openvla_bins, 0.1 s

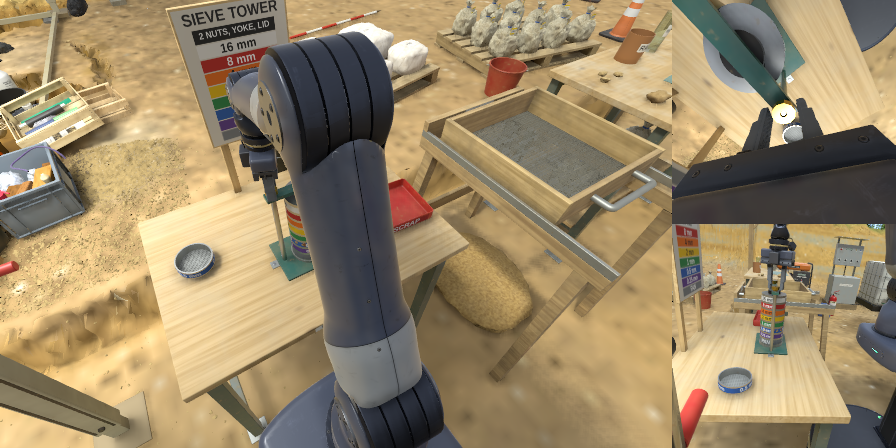R -143 -77 732, 1 66 75, 16 74 -65, 35. Base. Camera 779, 0 -65 -76

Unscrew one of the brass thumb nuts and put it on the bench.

128 128 128 128 156 160 81 128 128 128
